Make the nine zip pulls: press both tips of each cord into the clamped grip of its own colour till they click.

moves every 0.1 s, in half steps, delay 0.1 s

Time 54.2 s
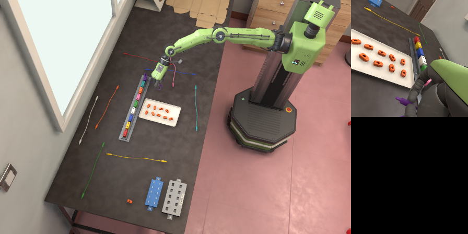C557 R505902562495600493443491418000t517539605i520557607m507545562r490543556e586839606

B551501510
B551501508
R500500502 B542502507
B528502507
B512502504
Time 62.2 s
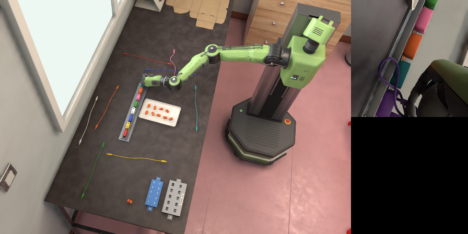C557 R483902579451527583414499449000t518539606i519556608m507545562r490543556e582867596

hold
hold
hold
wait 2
R502504500t505527479i506475479
R504506498t506528477i507474477
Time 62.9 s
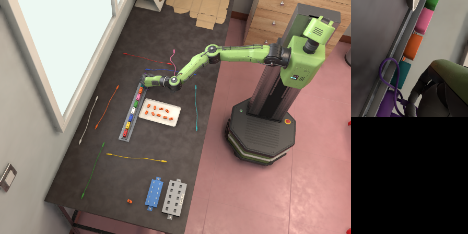C557 R483902579451527583414499449000t517539606i519556608m507545562r490543556e582868596

R504508498i507473477
R504510498t506528476i507473476
R504512500500498500500
R504516502
R504516502
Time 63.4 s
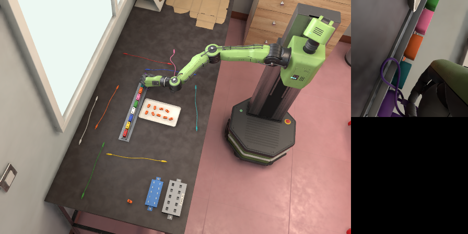C557 R483903579450526582414499448000t517541606i518557609m507545562r490543556e582867596

R504518502
R504520502
R504520504
hold
R502520502500498496500
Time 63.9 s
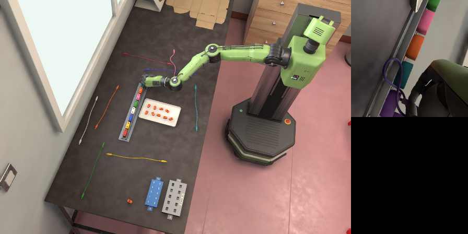C557 R484903579450527582414498448000t516542606i518558609m507545562r490543556e582867597

R502522500
hold
hold
hold
R502522502502498498500
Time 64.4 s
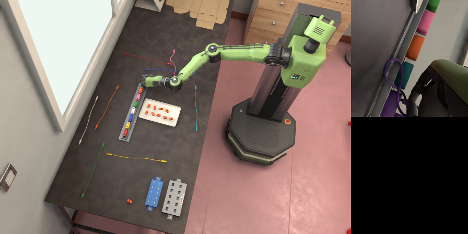C557 R484904579449527582415498447000t515542606i518559609m507545562r490543556e583867597

R500526502502496498500
R500530502502494498500
R498526502
R498522502500496498500
R498524502
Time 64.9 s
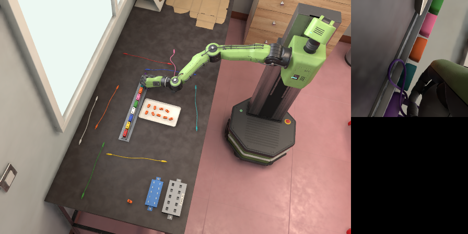C557 R483905579446527580417498445000t515542606i518558608m507545562r490543556e583867598

R500524504502500496500
hold
hold
R500524504
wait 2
R500518502500502498500
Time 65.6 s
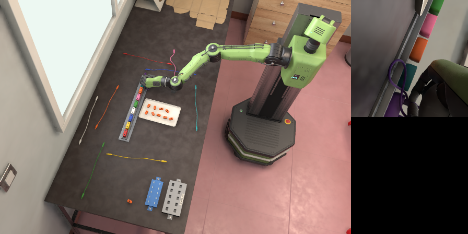C557 R483905579446527580417498444000t514542606i518558608m507545562r490543556e583867598

R500514502500504498500i507471476
R500512502502504498500t507519485i506477483m500499503r500499502
Rt505503495i502492494m500499506r500499505
Rt504489500i500505499m500498508r500498509
Rt503487501i499507499m500499505r500498508
